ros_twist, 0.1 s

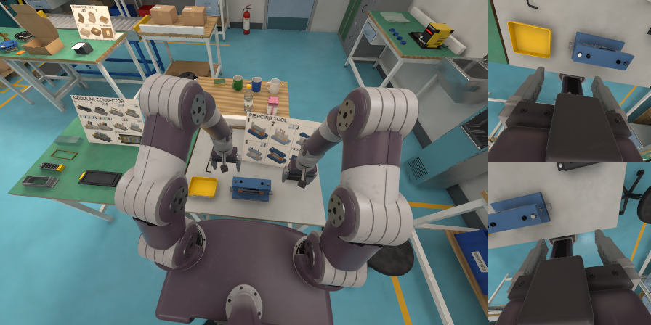R 375 -180 242, 0 0 -100, 0 -100 0, 94. L 397 124 260, 0 0 -100, 0 -100 0, 94. Base. Camera 15 8 911, 54 6 -84, 10 -99 0

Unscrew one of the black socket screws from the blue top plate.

right_twist: {linear: {x: -0.007, y: -0.001, z: 0.002}, angular: {x: 0.00, y: 0.00, z: 0.00}}
right_gripper: {position: 0.094}
left_twist: {linear: {x: -0.007, y: -0.001, z: 0.003}, angular: {x: 0.00, y: 0.00, z: 0.00}}
left_gripper: {position: 0.094}
cmd_vel: {linear: {x: 0.000, y: 0.000}, angular: {z: 0.00}}
